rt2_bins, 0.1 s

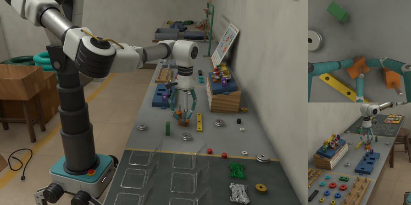R 559 -15 26, 1 0 -100, -33 94 0, 28, tips 0 -21 198, 17 10 198, -18 11 199. Base. Camera 740 -943 544, -29 86 -42, 95 32 0

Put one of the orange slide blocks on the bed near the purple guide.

0 127 129 136 128 128 128 236 128 128 128 128 128 128 129 127 127 128 128 128
